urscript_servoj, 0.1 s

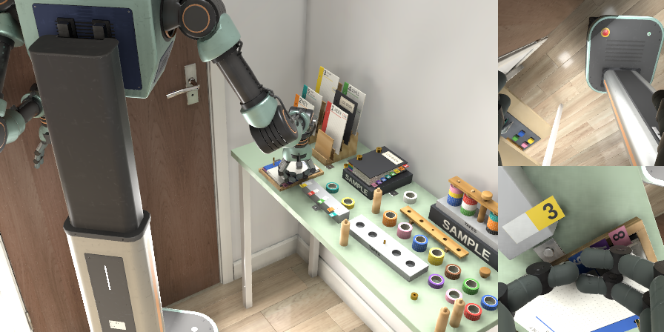R joints -15 33 82 38 -65 -109, 329 -441 21, 7 5 -100, -23 97 3, 0, tips 0 -11 129, 12 8 131, -12 3 129. L joints -53 1 136 0 -83 90, 140 242 139, -1 1 -100, -2 -100 -1, 126, tips 0 75 145, 12 -74 147, -12 -74 147. Torso joints 911. Base. Camera -1242 -590 1206, 80 15 -58, 17 -98 -2
servoj([-0.2602, 0.5767, 1.4376, 0.6575, -1.1357, -1.9056]) # right
rq_move(255) # right
set_thumb([0.000, -0.011, 0.129]) # right
set_index([0.012, 0.008, 0.131]) # right
set_middle([-0.012, 0.003, 0.129]) # right
servoj([-0.9260, 0.0234, 2.3672, 0.0047, -1.4471, 1.5675]) # left
rq_move(0) # left
set_thumb([0.000, 0.075, 0.145]) # left
set_index([0.012, -0.074, 0.147]) # left
set_middle([-0.012, -0.074, 0.147]) # left
set_torso([0.911])
set_base([0.000, 0.000, 0.0000])

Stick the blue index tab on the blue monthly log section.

servoj([-0.2538, 0.5691, 1.4210, 0.6534, -1.1275, -1.9145]) # right
set_thumb([0.000, -0.008, 0.127]) # right
set_index([0.012, 0.004, 0.129]) # right
servoj([-0.9251, 0.0201, 2.3672, 0.0023, -1.4483, 1.5652]) # left
